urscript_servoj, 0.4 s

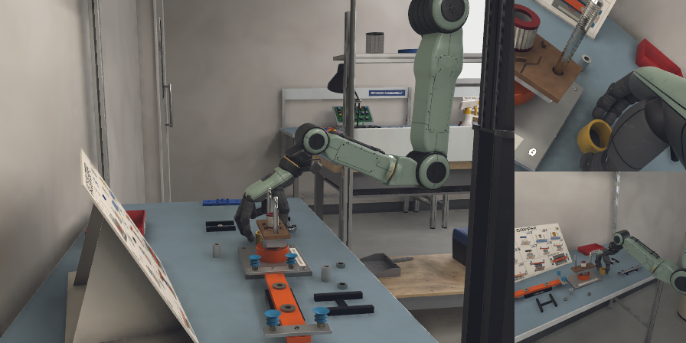R joints -21 -3 116 -5 -76 9, 517 170 29, 0 0 -100, 98 21 0, 52, tips 19 20 149, 31 90 150, 9 91 150, -14 50 71. Torso joints 716. Base. Camera 425 1383 389, 9 -98 -17, -100 -9 -1
servoj([-0.3701, -0.0548, 2.0207, -0.0944, -1.3292, 0.1506])
rq_move(140)
set_thumb([0.019, 0.020, 0.149])
set_index([0.031, 0.090, 0.150])
set_middle([0.009, 0.091, 0.150])
set_ring([-0.014, 0.050, 0.071])
set_torso([0.716])
set_base([0.000, 0.000, 0.0000])

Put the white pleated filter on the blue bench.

servoj([-0.3701, -0.0513, 2.0319, -0.0940, -1.3438, 0.1491])
rq_move(132)
set_thumb([0.019, 0.018, 0.149])
set_index([0.031, 0.093, 0.150])
set_middle([0.009, 0.093, 0.150])
set_ring([-0.014, 0.048, 0.079])
